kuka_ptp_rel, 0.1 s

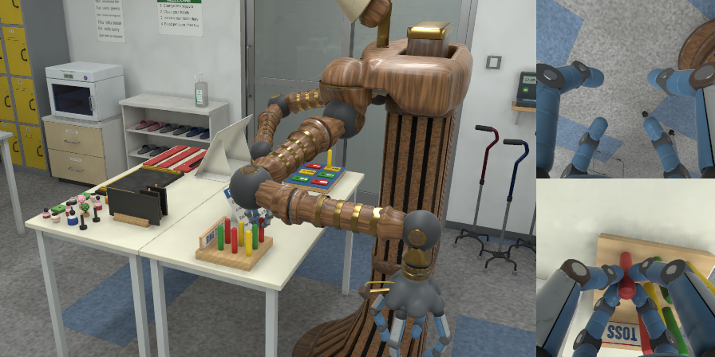R joints 13 76 -108 118 69 -82 53, 419 102 881, 0 0 -100, 57 83 0, 15, tips 0 -17 178, 19 0 178, 0 18 178, -16 0 178. L joints 71 80 92 106 -79 -91 -10, -225 738 996, 0 0 -100, 97 -23 0, 80, tips 0 49 179, 49 0 179, 0 -50 179, -50 0 179. Torso joints 384. Base. Camera -312 1719 1755, 37 -85 -37, -92 -40 1

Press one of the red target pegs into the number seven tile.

R: PTP_REL {A1 0.28, A2 0.61, A3 1.05, A4 0.85, A5 0.96, A6 -0.83, A7 0.14}
R: GRIP(0.8)
L: GRIP(79.5)
